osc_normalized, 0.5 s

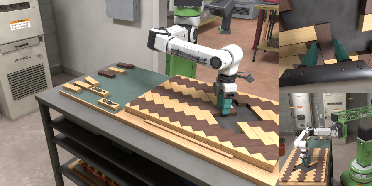R 853 162 68, 0 1 -100, 97 26 0, 46. Base. Camera 1833 -21 618, -88 -15 -45, -16 99 -2

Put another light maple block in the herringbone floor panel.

[-0.107, -0.140, 0.094, 0.001, 0.001, -0.048, 0.01, 0.000, 0.000, 0.000]
